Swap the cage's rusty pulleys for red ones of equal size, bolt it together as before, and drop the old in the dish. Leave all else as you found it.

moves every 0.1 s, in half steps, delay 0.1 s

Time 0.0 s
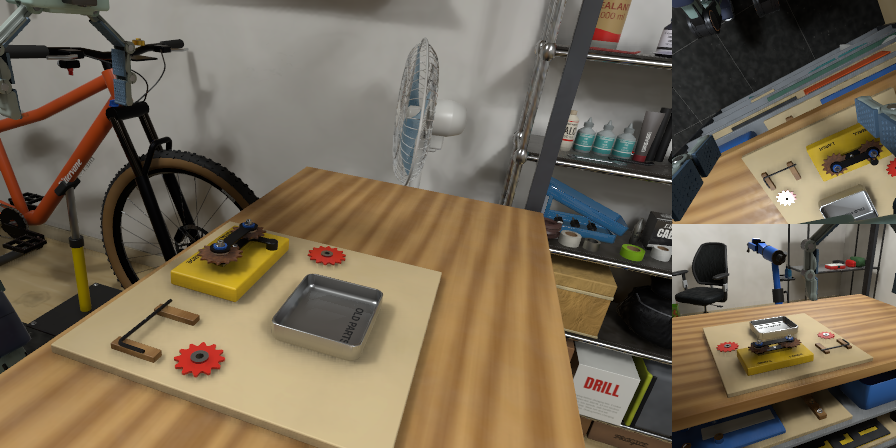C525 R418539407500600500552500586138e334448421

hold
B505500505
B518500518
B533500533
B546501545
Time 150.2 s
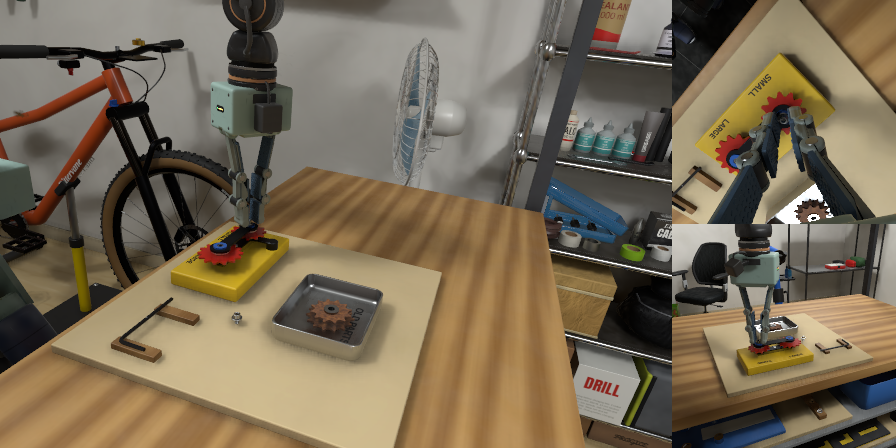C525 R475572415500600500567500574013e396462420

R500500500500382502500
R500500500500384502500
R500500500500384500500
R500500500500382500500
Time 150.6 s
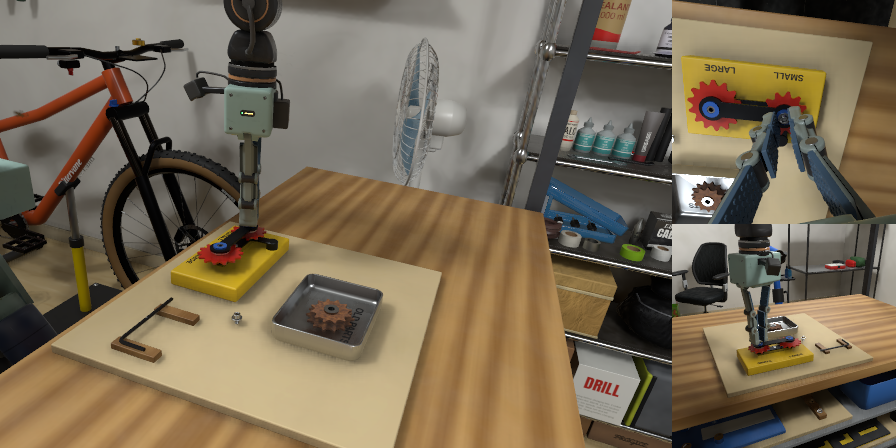C525 R475572415500600500473500596013e396461412

R500500500500382502500
R500502500500384502500
R500502500500384500500
R498500500500382500500
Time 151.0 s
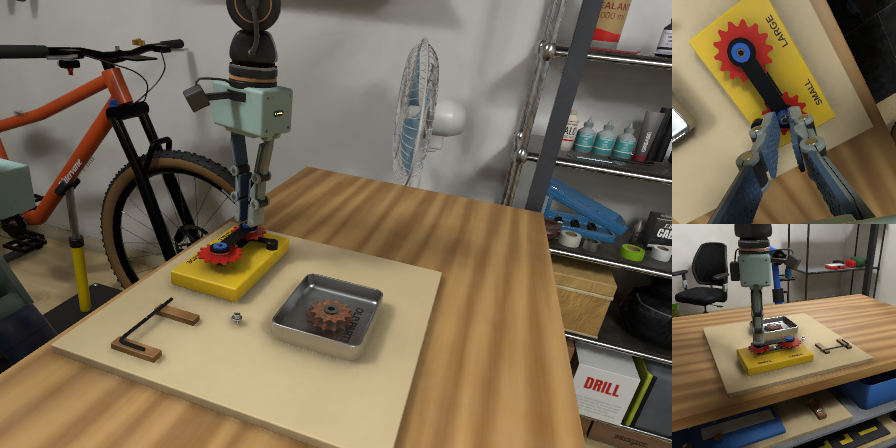C525 R475572415500600500413500550013e397462408

R500500500500382500500
R500500500500382500500
R500500500500384500500
R500500500500382502500e502504478
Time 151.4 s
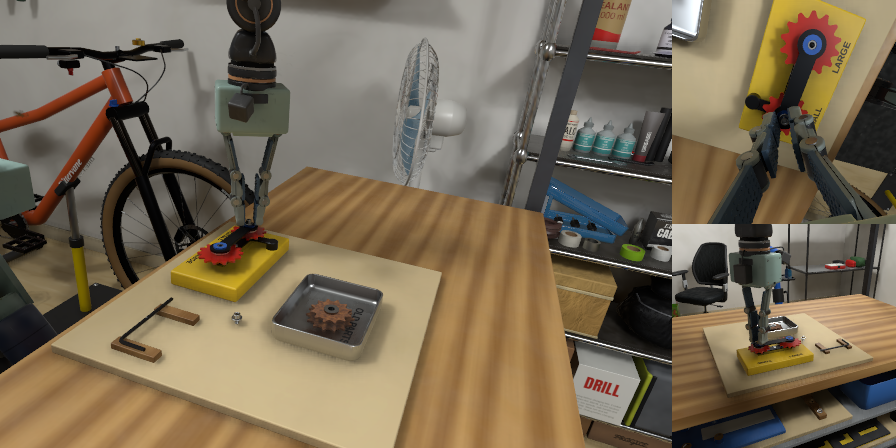C525 R475572415500600500407500463013e397462402

R500502500500384502500
R500502502500388500500
R500502500500406500500
R500502500500434500487
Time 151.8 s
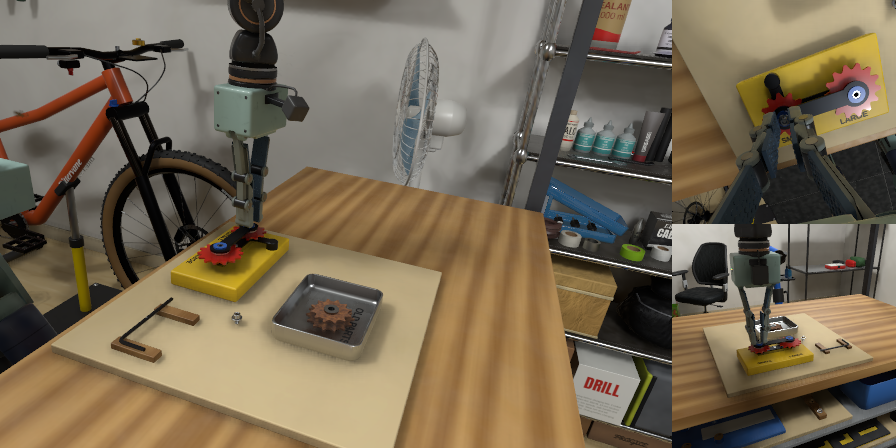C525 R475572415500600500470500405013e397464397

R500500500500464500500
R500500500500490500500
R500502500500520500500
R500502500502550500500
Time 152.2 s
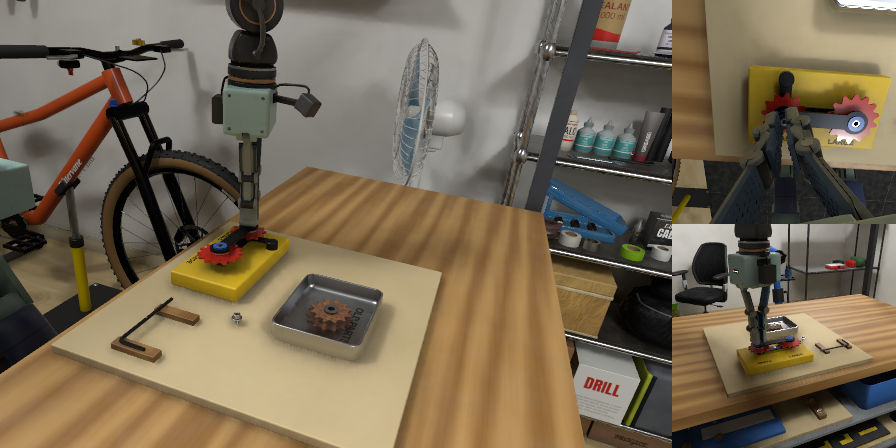C525 R475572415500600500501500400007e397464394

R500502500500578500500
R500502500500600500500
R500502500500608500500
R500502500500610500500
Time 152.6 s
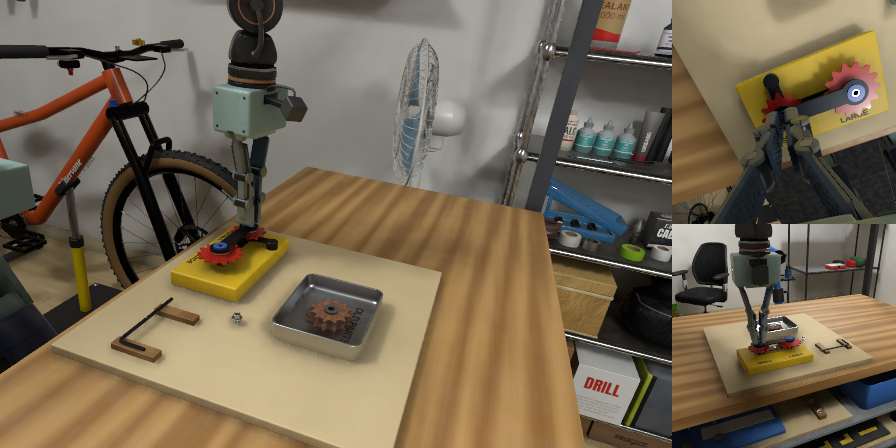C525 R474572415500600500448500414006e397463398

R500502500500610500500
R500502500500610500500
R500502500500610500500
R500502500500610500500
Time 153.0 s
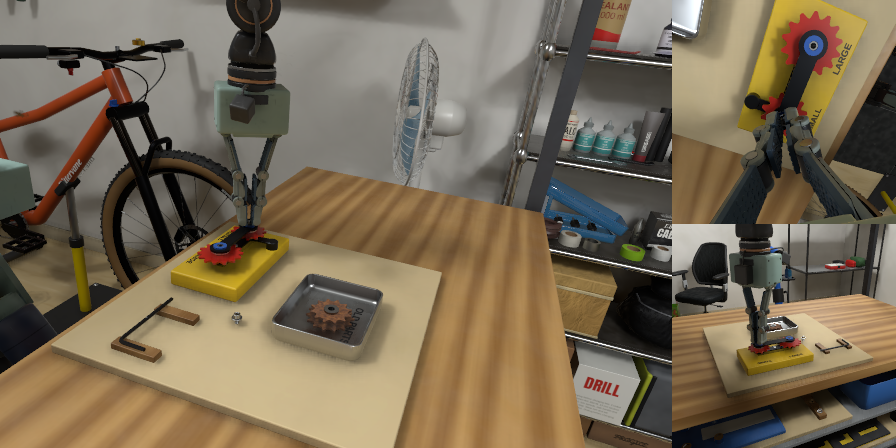C525 R474572415500600500402500481006e397462404

R502502500500610500500
R502502500500610500500
R502502500500612500500
R502502500500610500500
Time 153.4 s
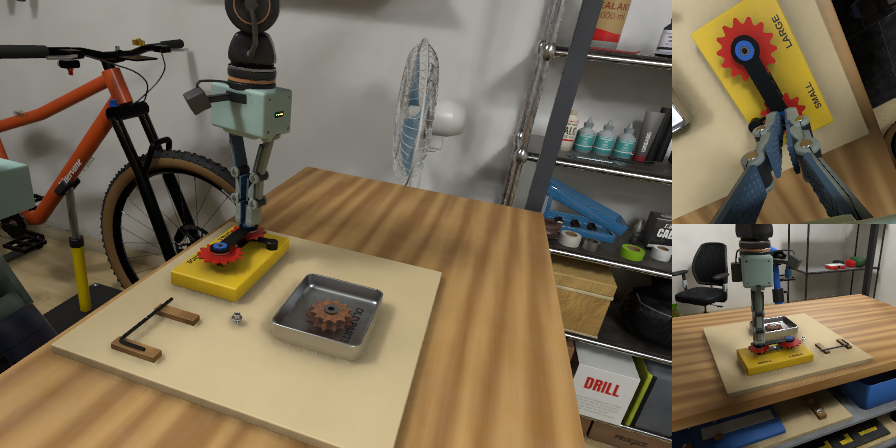C525 R474572415500600500421499561006e397462409

R502502500500610500500
R502502500500608500500
R502502500500610500500
R502502500498612500500
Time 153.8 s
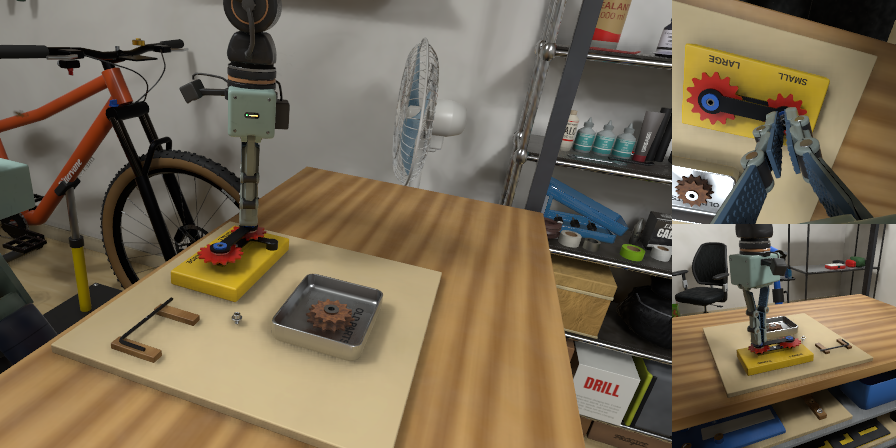C525 R474572415499600500492500600006e397462414

R502502500498610500500e499502532
R502502498500610498500
R502502498500610498500
R502502498500610500500
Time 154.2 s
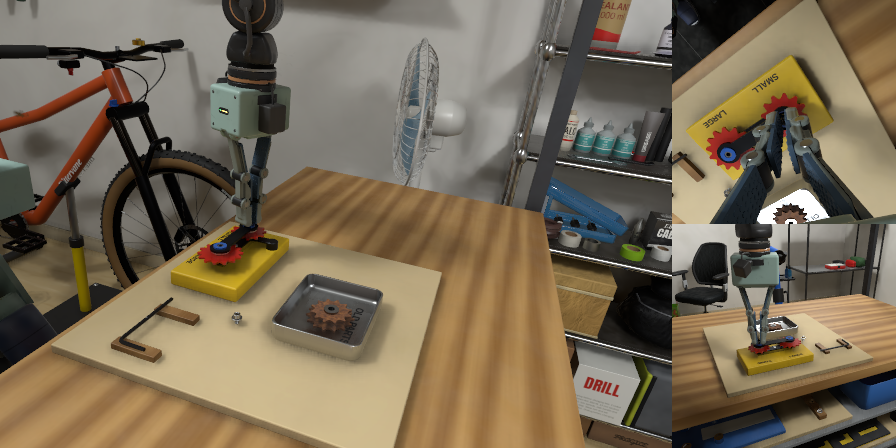C525 R474572415500600500577500564006e397462421

R502502498500610500500
R502502498498612500500
R502502498498610500500
R500502498498610500500
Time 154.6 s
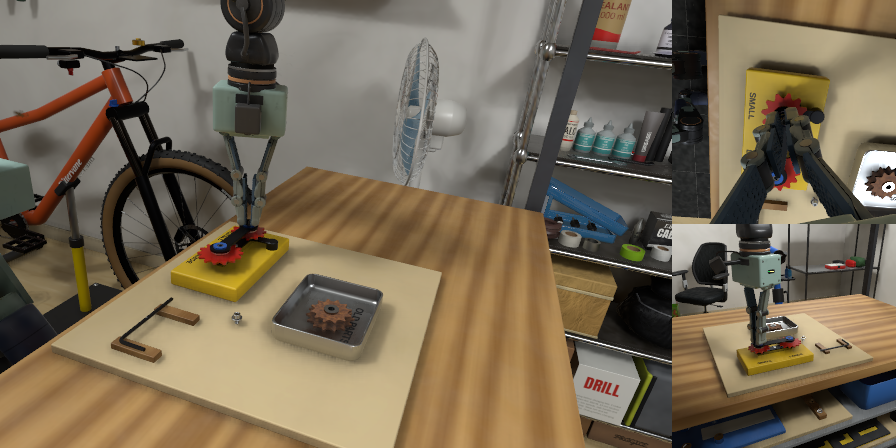C525 R474572415499600500600501495006e397463425

R500502498498610500500
R500502498500606500500
R500502498500586500500
R500502500498562500500
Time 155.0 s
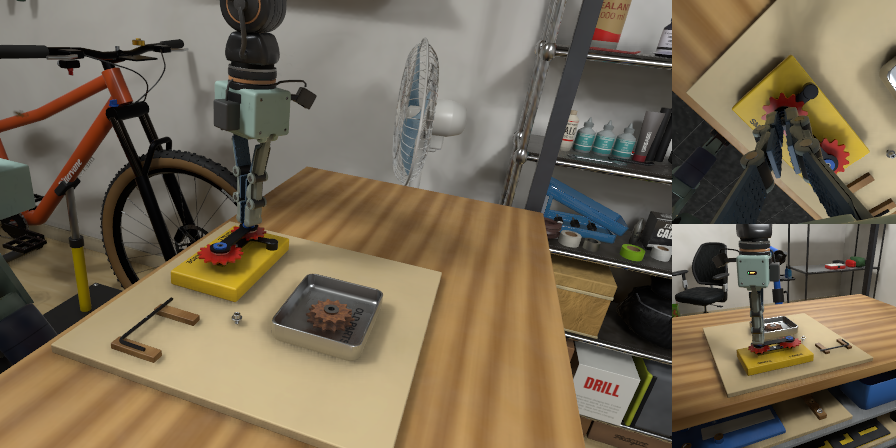C525 R474572415500600501564501423006e397464431

R500502500498534500500
hold
R500502498500502500500
hold
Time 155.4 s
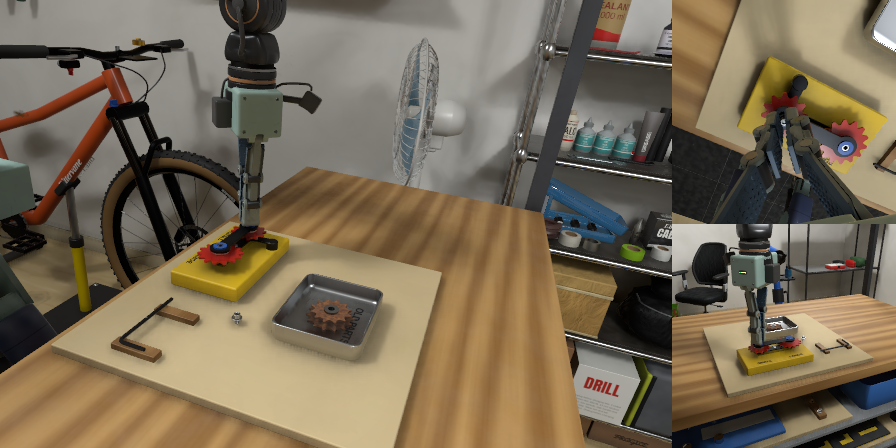C525 R474572415500600500539500408006e397465433

R500502500500500500510
R500502500500500500508
hold
hold
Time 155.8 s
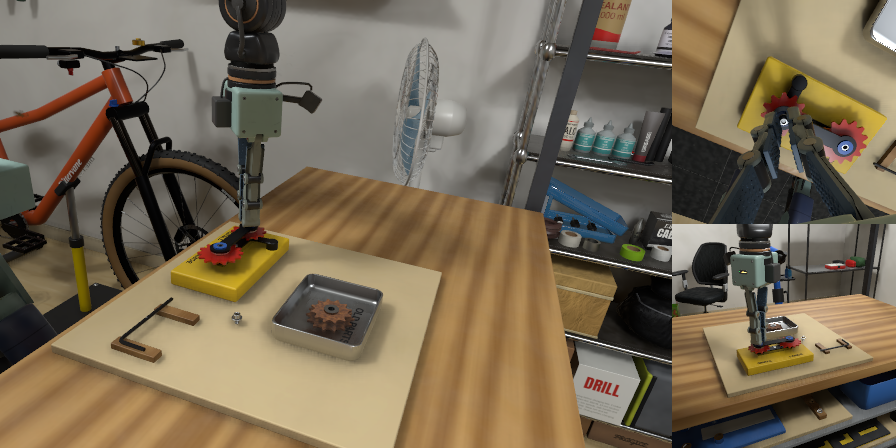C525 R474572415500600500539500408016e397465433

R500496500
R500484498500496500500
R501472494500490500500
R502474484500472500500
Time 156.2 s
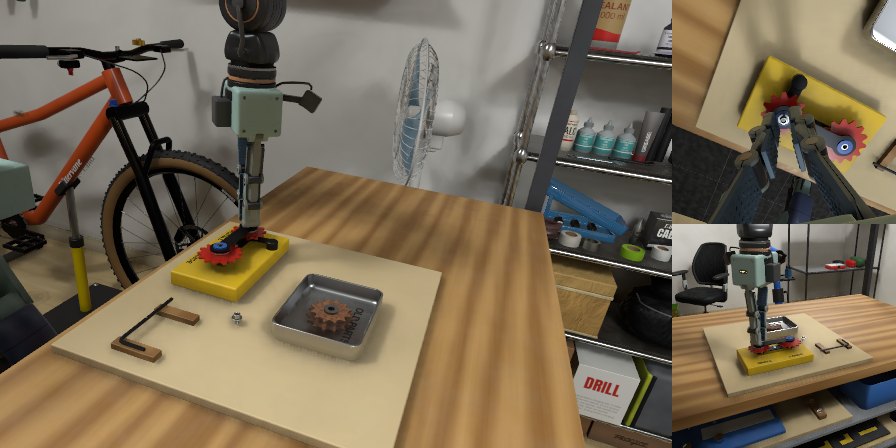C525 R475570414500600500541500409014e396464432

R503484472500450500505
R504494458500428500500
R503498452500414500500
R505500450500408500500
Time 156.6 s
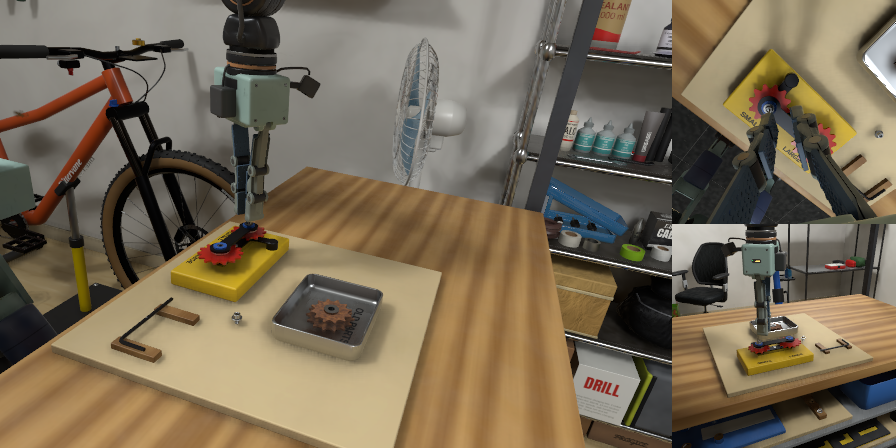C525 R475567407500600500575500434019e397463425

R505500448500406500500
R503500448500406500500e508502467
R504500446498404500500
R503500448498404500500
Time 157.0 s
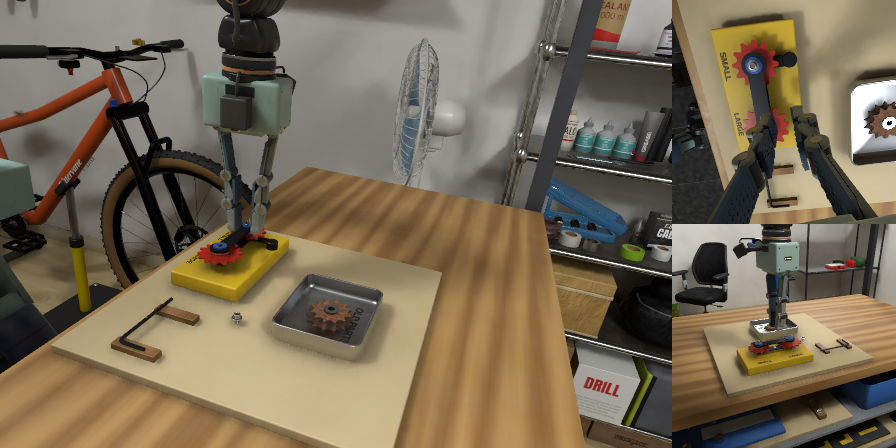C525 R476567398500600500600500491019e398463419

R505500448500404500500
R505500448500406500500
R503502448500408500500
R503512450500408500500
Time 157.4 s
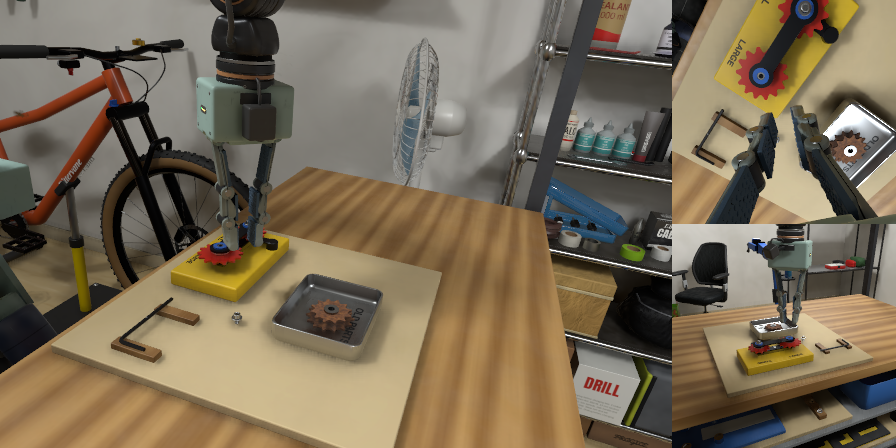C525 R477567386500600500580500559019e400464410

R505524452500410500500
R505542456498420500500
R504552464498434500500
R500546476500454500500
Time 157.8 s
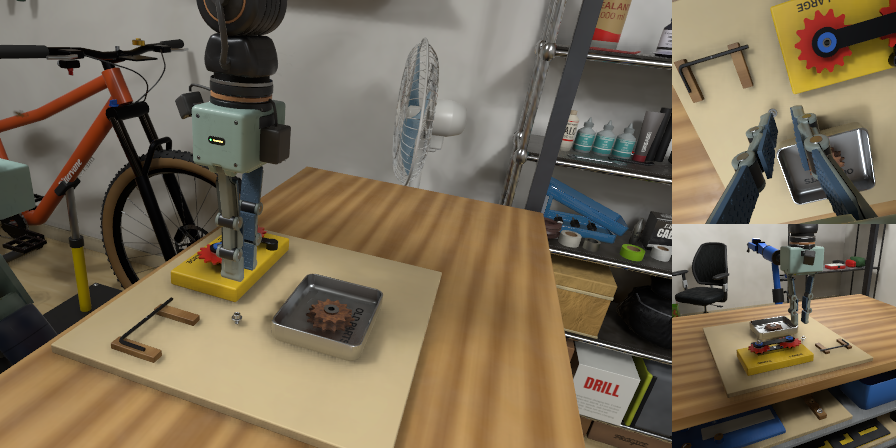C525 R478574374500600500521500598019e403468400

R502532484500472500500
R501514494500486500500
R500504498
hold
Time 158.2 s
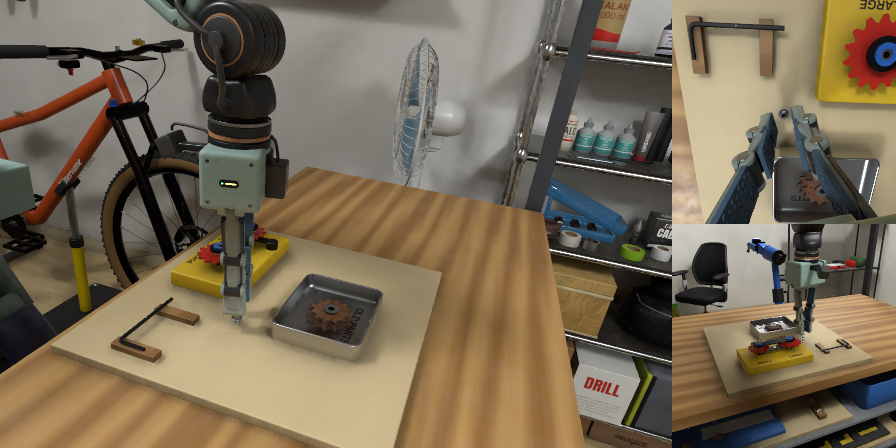C525 R479580372500600500502500600019e405470397

hold
R500508500500506500491
R498518500500508500500
R498520500500506500500
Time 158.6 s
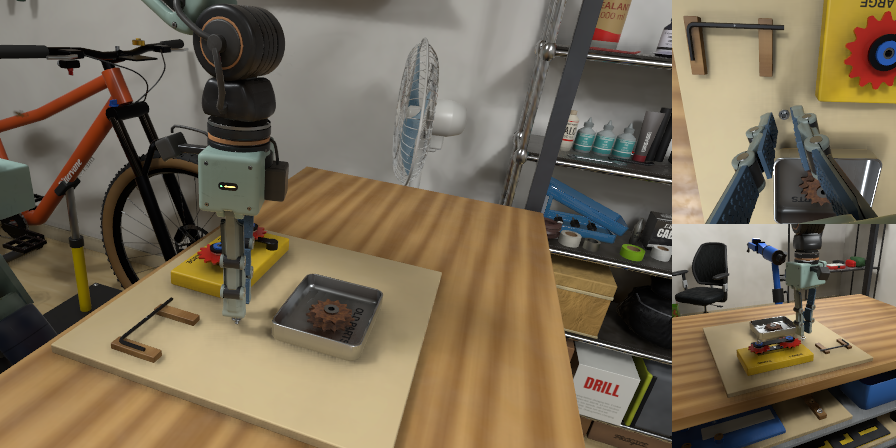C525 R478582372500600500505500600012e405470397

R500516500
R500510500
R500504500500500500490
hold
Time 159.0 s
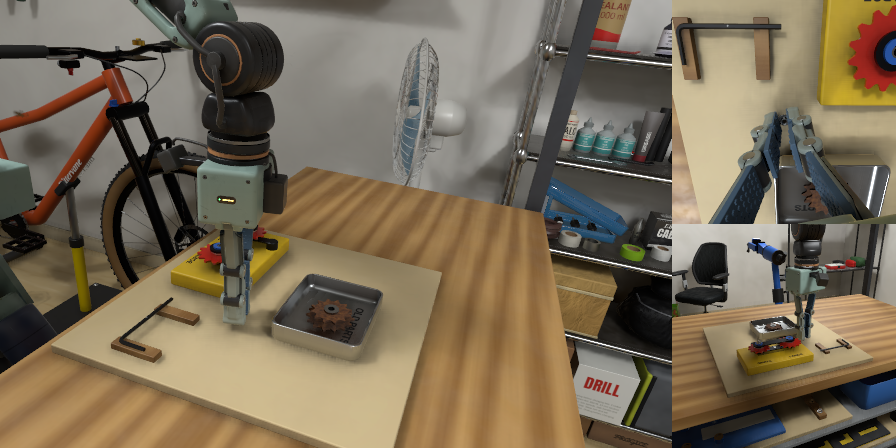C525 R478584372500600500506500600009e406471397

R500502500
hold
hold
hold
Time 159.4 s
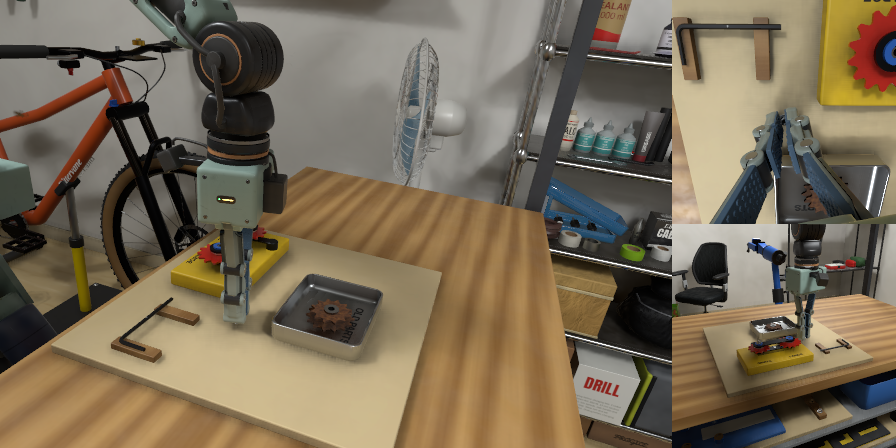C525 R478584372500600500506500600006e406471397

R500498500
R500482500500496500500
R498462504500488500500
R495444512500462500500
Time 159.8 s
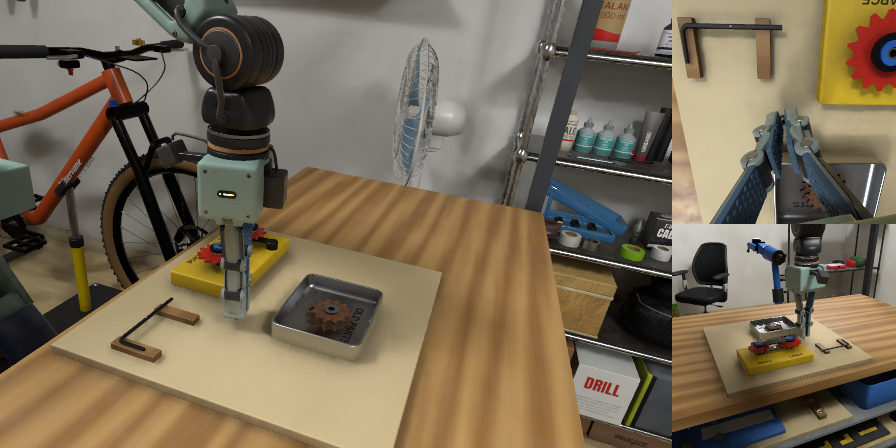C525 R478581372500600500504500600006e406470397

R492438519500434500500
R487440525500414500500
R485450527500404502500
R487466529500400502500
